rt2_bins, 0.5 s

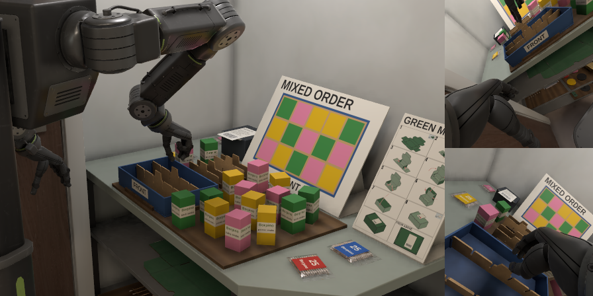R 473 -73 108, 8 5 -100, 89 -45 5, 14, tips 13 26 104, 20 53 105, 5 52 105, -8 34 53, -18 32 48. L 240 156 53, -8 0 -100, -98 21 8, 81, tips 13 10 103, 18 -89 104, 3 -90 105, -11 -90 102, -24 -88 86. Base. Camera -823 -977 678, 81 48 -33, 51 -86 0

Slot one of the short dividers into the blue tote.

0 206 91 129 123 138 129 210 128 128 128 128 128 128 128 128 128 128 128 129 128 128 129 128 128 128 128 128 128 0 128 128 128 128 128 128 128 128 128 128 128 128 128 128 128 128 128 128
